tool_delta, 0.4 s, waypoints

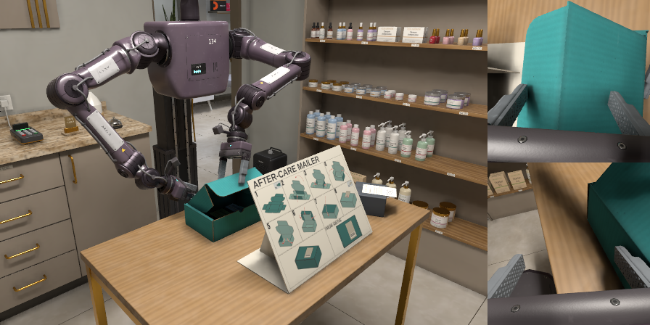R -161 599 1251, 77 47 44, 50 0 -87, 110. L -43 490 1130, -14 87 -48, -64 29 71, 99. Base. Camera 1454, 0 36 93, 100 0 0

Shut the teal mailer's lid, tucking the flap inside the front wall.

R500500500 L493504515480500491476 B500500500
